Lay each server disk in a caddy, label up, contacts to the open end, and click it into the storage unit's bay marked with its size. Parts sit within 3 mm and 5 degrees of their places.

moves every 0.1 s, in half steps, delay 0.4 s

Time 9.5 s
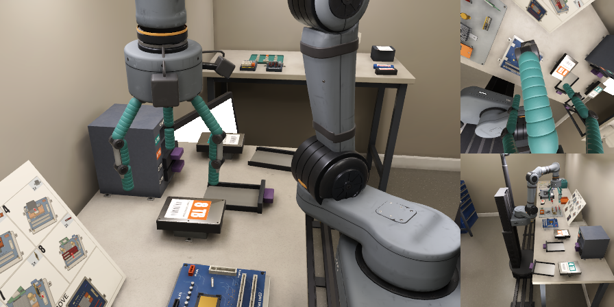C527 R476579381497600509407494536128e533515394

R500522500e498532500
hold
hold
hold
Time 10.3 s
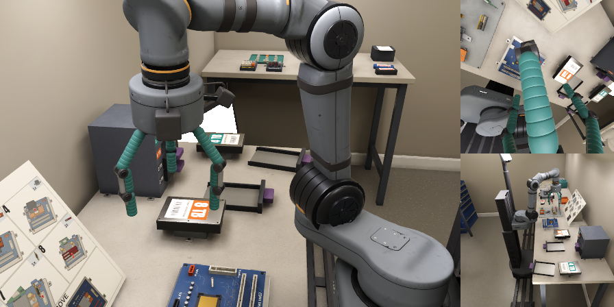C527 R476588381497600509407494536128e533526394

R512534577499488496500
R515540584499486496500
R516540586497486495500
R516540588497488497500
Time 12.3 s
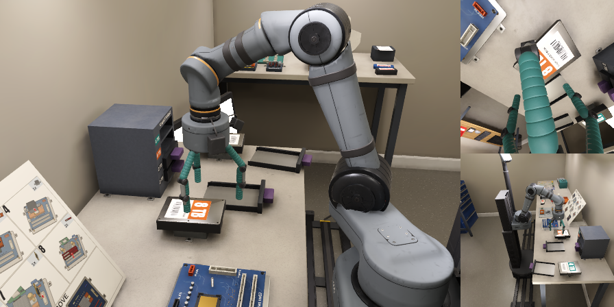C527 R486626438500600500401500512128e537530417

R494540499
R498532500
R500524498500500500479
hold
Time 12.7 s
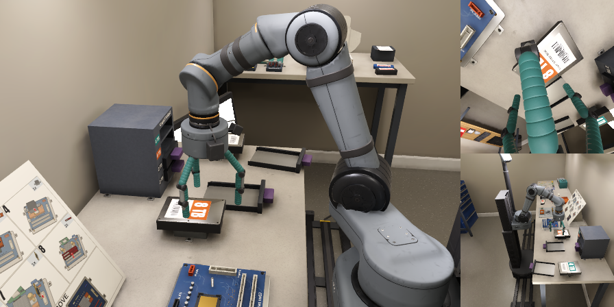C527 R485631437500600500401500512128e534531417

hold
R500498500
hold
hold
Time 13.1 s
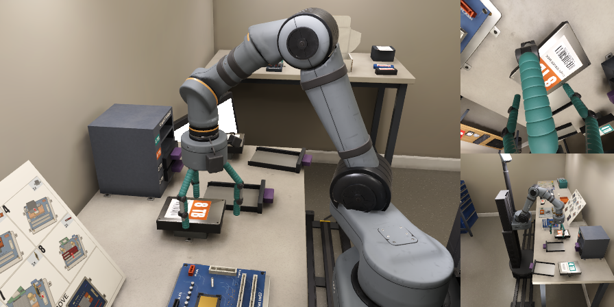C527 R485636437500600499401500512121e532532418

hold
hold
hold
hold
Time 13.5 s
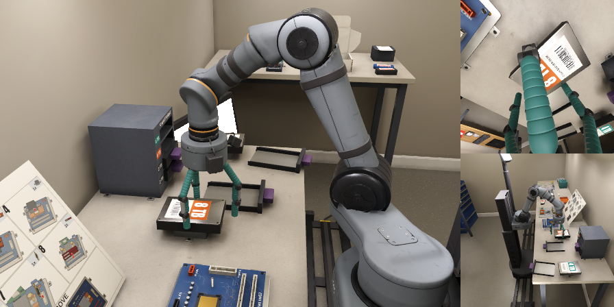C527 R485636437500600500401500512119e532532418

R502476500500506500500
R503456503500514500500
R506456510501542502500
R514472518501570502500
R517486523500584502500e521500507
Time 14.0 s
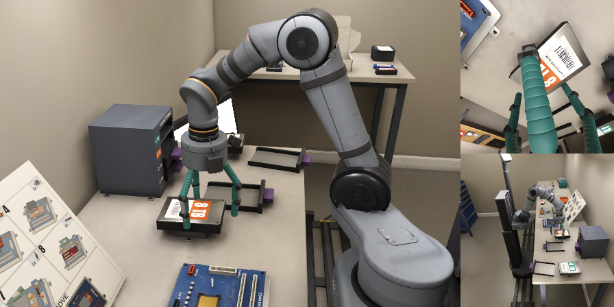C527 R485636437500600499401500512119e533532418

R517494525498588501500
R515496524499588504500
R512496526501588502500
R510496527501586502500
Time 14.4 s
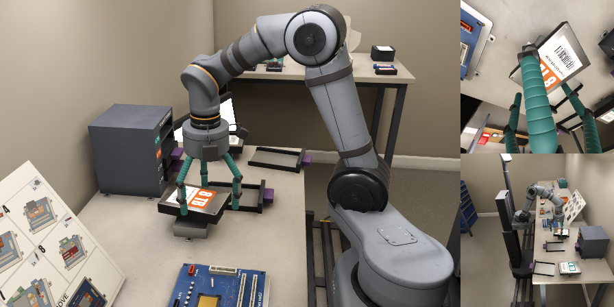C527 R487629440500600500413500549119e536531418

R507496531501588502500
R504498534500588502500
R501498537500588502500
R503500540502588500500
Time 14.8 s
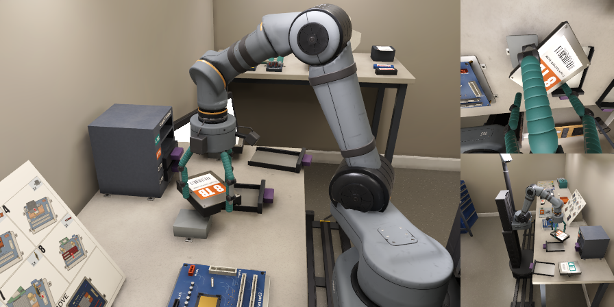C527 R490629445500600500462500592119e537531420

R505500540502586500500
R508500543502588500500
R511502548502590500500
R512502550502588500500
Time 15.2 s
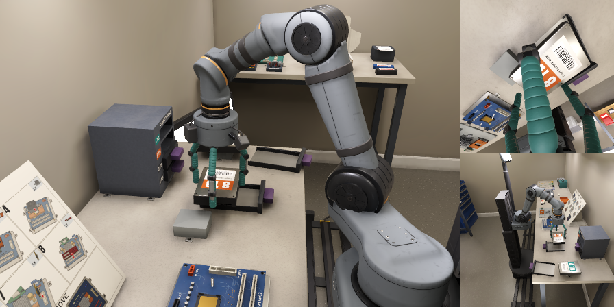C527 R491629453500600499528501596119e535532423

R512504550502586500500e498510526
R514504551502586500500e499512529
R514504551502580500500
R513502540502564499500
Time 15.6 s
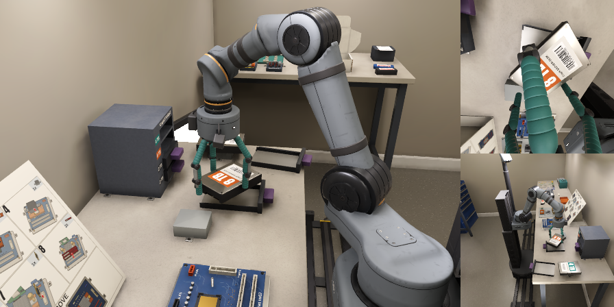C527 R492631463500600499581500558119e533533428

R508500527502544499500
R503498511502522499500
hold
R502496500500500498500
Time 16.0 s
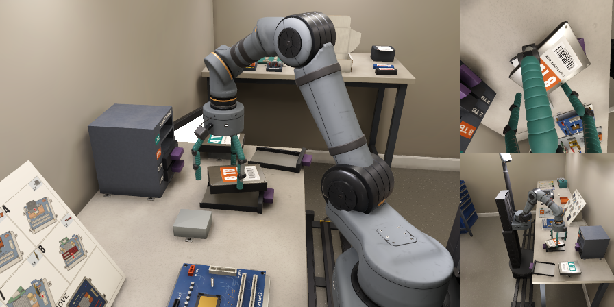C527 R495632474499600500600501500119e533536434

hold
hold
R500496498
hold
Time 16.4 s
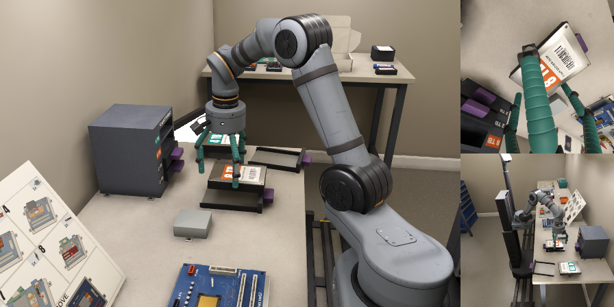C527 R496633476500600501599500485119e532536434

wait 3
R499496498
R487502486
R474510473
R474520473
R483526484
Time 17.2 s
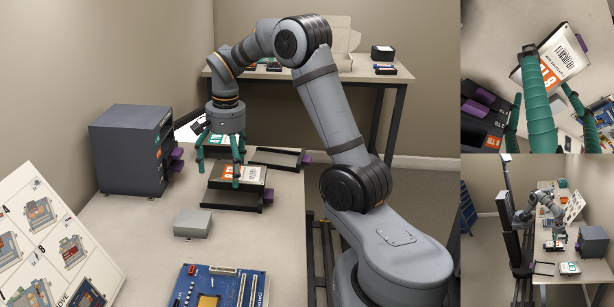C527 R496633476500600501599500485119e532536434

R498528493
R505526497
R507520498500502500500
R511516497
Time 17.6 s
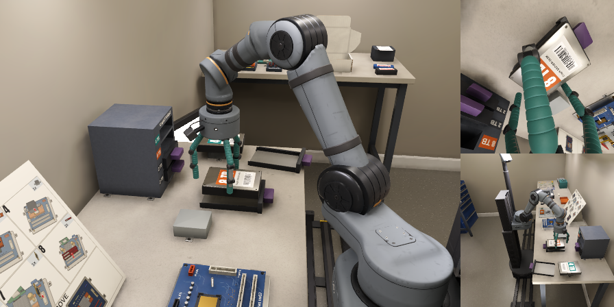C527 R491636472500600501599500485119e528537433

R524508496
R538502495
R553502492
R562500492500498498500
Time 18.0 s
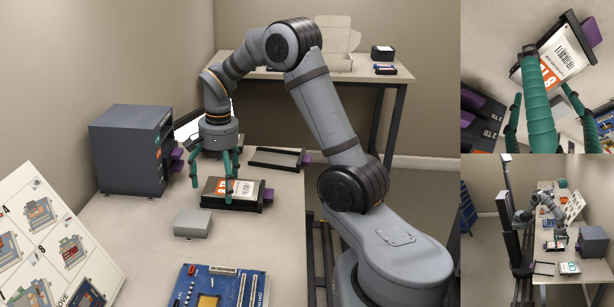C527 R492642471500600501599501484119e528538434

R564500491
R564498491
R562498492
R560498492
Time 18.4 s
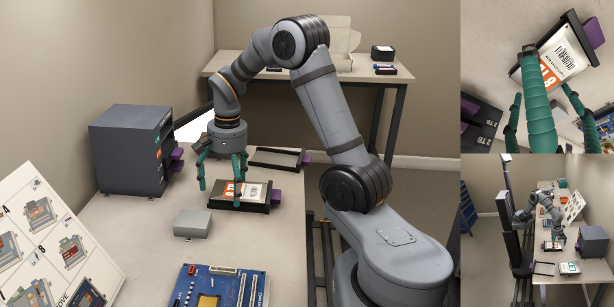C527 R500643470499600501599501484119e535535433

R553498492
R545498492
R528498496
hold
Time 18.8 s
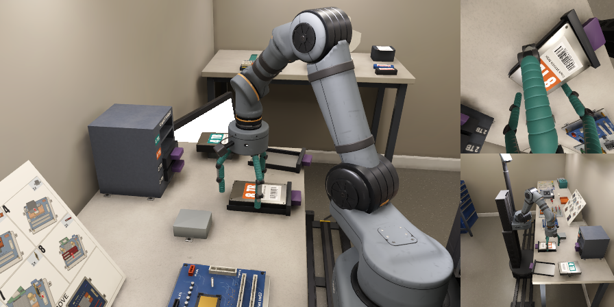C527 R513643469500600501599501485119e543532431

hold
hold
hold
hold
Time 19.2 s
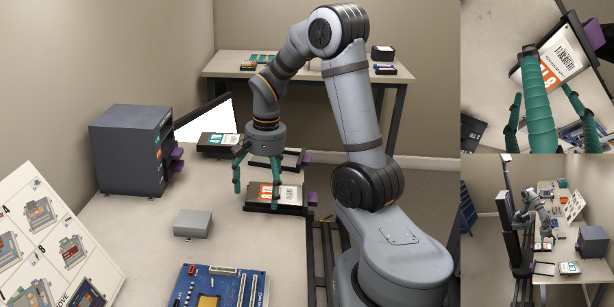C527 R521643467499600501599501485119e547531430

hold
R500494498500500498510
hold
R500494500
R500492500
R502474500500500500500
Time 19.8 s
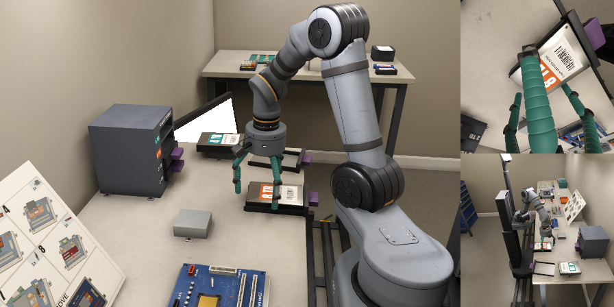C527 R520643467500600501599500485119e547531430

R507454498501500504503e532490479
R526450494502500519500
R549460491502498533490
R564472491505498547500
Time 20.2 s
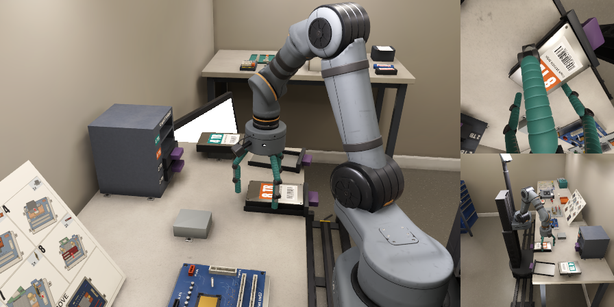C527 R520641467500600501599500485121e548531429

R562482490505500547500
R542490496505502530500
R515498499e507498489
Re475498494
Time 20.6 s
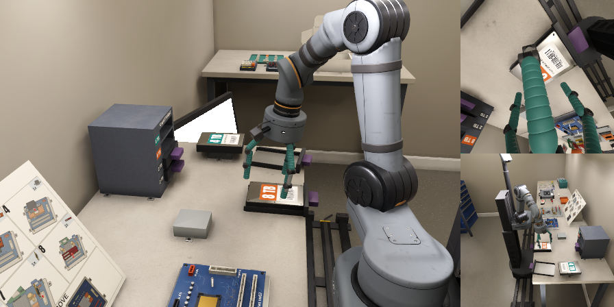C527 R529632466478597504596522486115e567527419

Re468498496
Re470500497
Re470500497
R500502500e470500497
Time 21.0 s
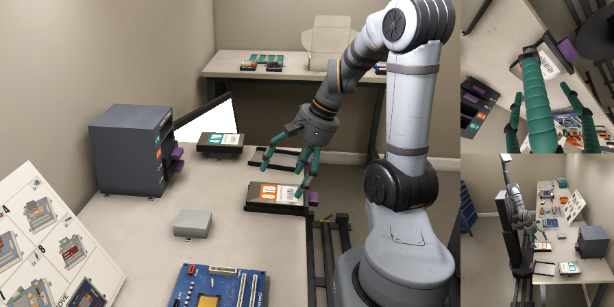C527 R534631465465593506592536486115e573526415

Re470500497
Re470500497
Re470500497
R500500500e469500499
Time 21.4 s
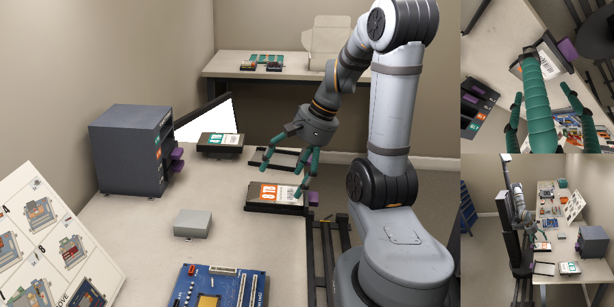C527 R534631465465593506592536486115e567526414

Re471500499
Re471502501
Re471502501
R500500500e473502502
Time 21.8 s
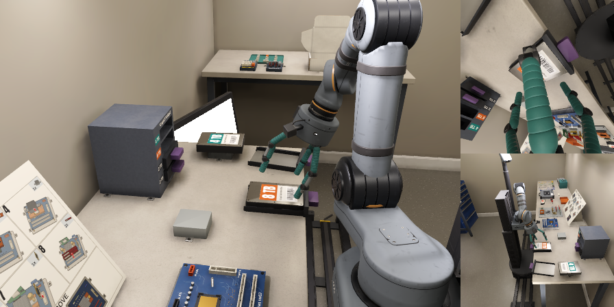C527 R534631465464593506592536486115e561526414

Re473502502
Re475504502
Re477504501
Re477504501
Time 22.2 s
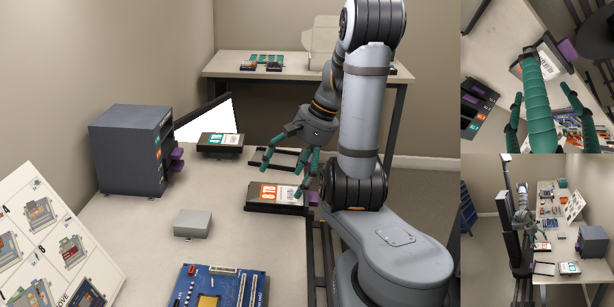C527 R534631465464593506592536486115e555526414

R502500499500500500493e479504501
R522496495501500513500e512504511
R549492491502500533486e557506528
R568490492505500548500
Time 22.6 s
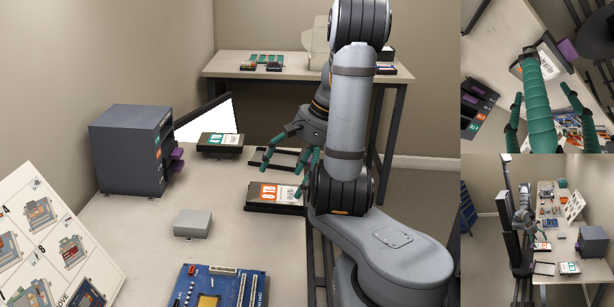C527 R534631465464593506592536486115e550527414

R566490491508500551486
R558496491508500551500
R554504490508498551480
R551510492508498551500
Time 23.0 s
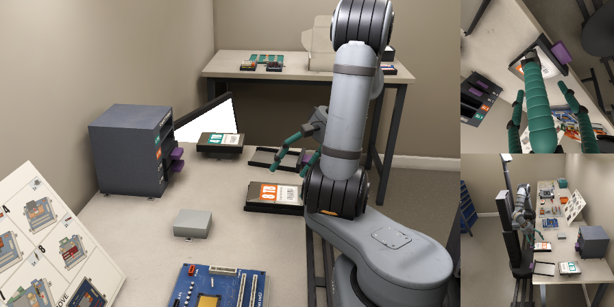C527 R542629464445583508582555487100e560528420

R547516493507500549481
R541520492507500549500
R539522493507500547481
R532530494507500541500
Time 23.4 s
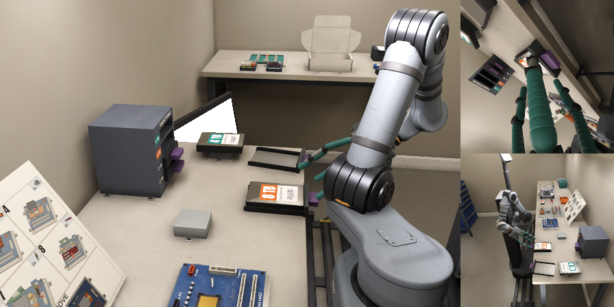C527 R554629462418556512555583492076e592537433

R519540496505500530491
R507540498503500521500
R500534498501500513500
R500522498501500506500
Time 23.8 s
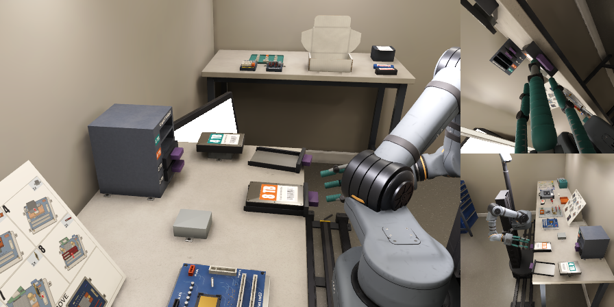C527 R563634461404523515523597496054e621560442

hold
R500502500
hold
hold
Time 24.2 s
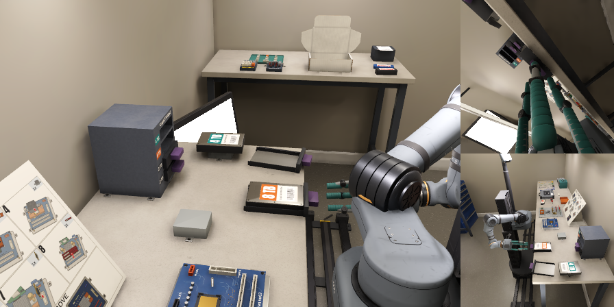C527 R564641461402511515510599498049e629575445

R495504503501502502500
R489510503502502509500
R483516504503500513500
R478518507503500515500
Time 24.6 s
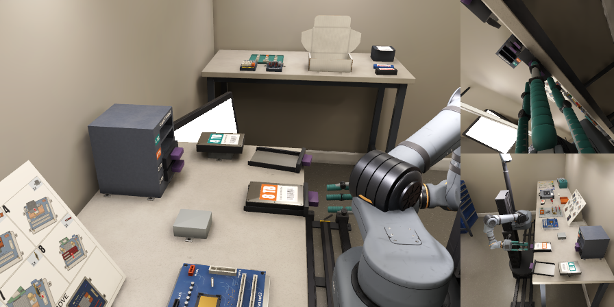C527 R564641461402511515511599498049e629575445

R471512507502502511500
R466504506501500504465
R468500505500500500500
R474498504
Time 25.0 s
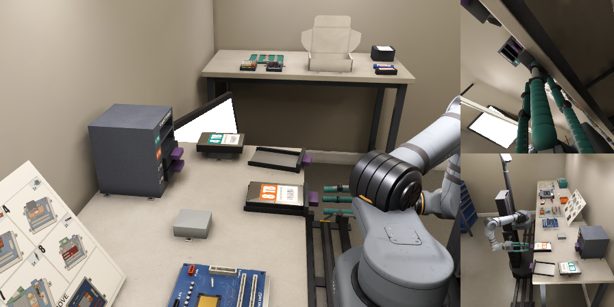C527 R561644462401502516502600500049e630584448

R487498501
hold
R500500500
hold
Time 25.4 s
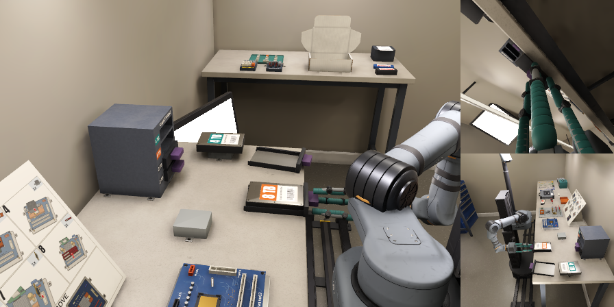C527 R554645463401500516500600500037e626586451

hold
R500478500
R500452500
R498422500501500502500
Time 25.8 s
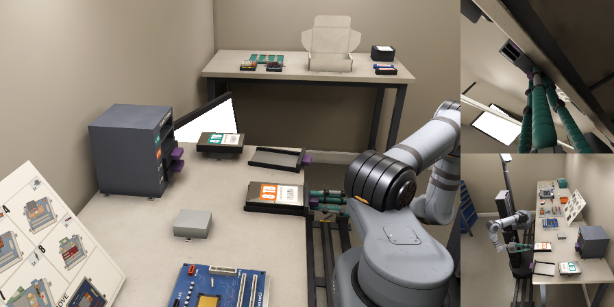C527 R553644463401500516500600500023e626585451

R494400501502500511500
R479396509
R460406521502500511500
R437432532
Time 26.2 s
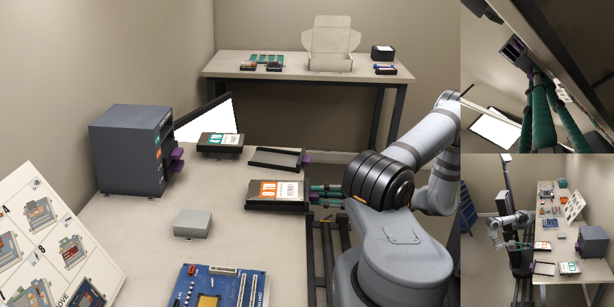C527 R553636463401504516504600500023e623574449

R420456542
R408478550
R405492551502498509500
R403498552
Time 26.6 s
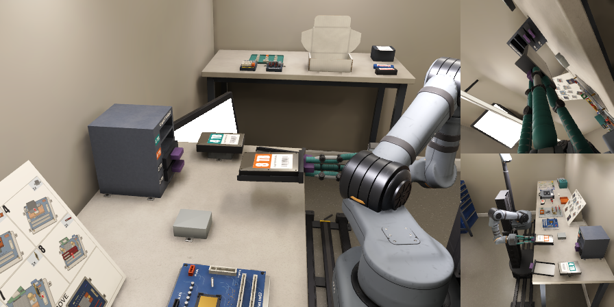C527 R545618467401502516502600500023e610558448

R405498553
R407498551
R412498547
R431496539
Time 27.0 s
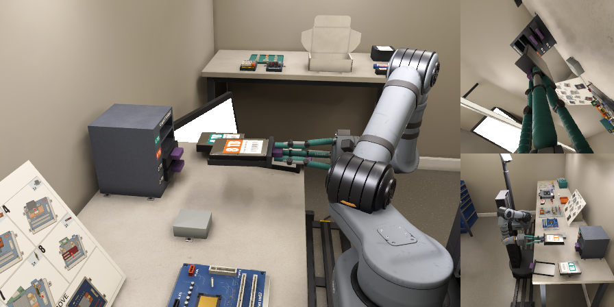C527 R525615478401501515501600500023e591557456

R452496527
R478496515
hold
hold
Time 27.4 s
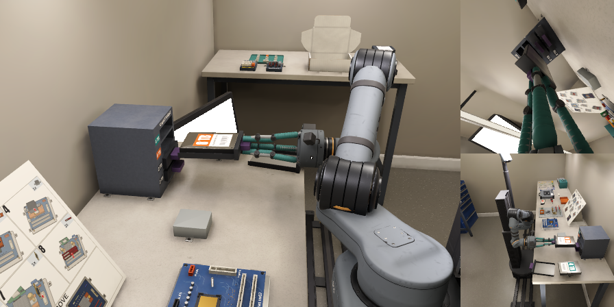C527 R506616488401501515501600500023e574558461

R504496501502500509500
hold
R500496500
R500496498501500506500
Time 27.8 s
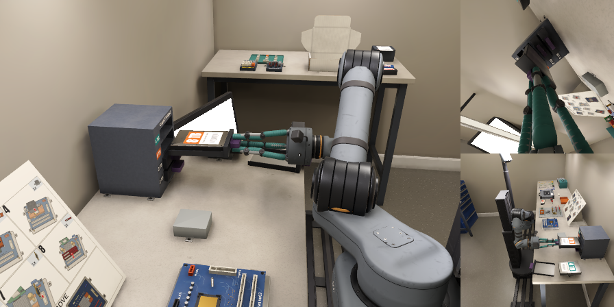C527 R503616489401501515501600500023e571558461

R500496498500500508500
hold
hold
R500494498
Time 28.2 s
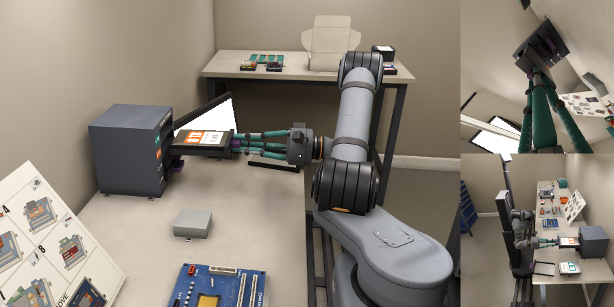C527 R504616490401499515500600500023e571559462

R499494498502500507500
R492498498
R486502499500500508500
R482502500
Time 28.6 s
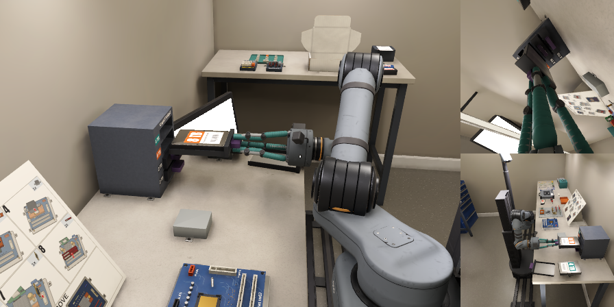C527 R504616490401499515499600500023e571560462

R482498500
R484496500501500506500
R485494501
R485496501
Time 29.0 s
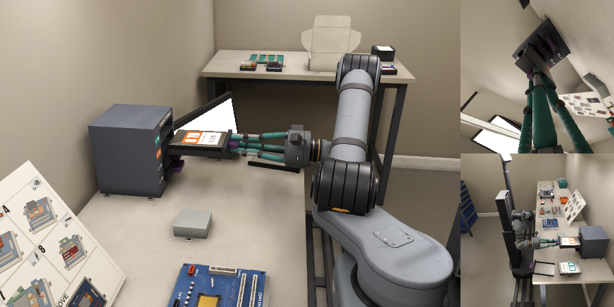C527 R501617490401497516497600500023e570561463

R487496501
R492496500
hold
hold
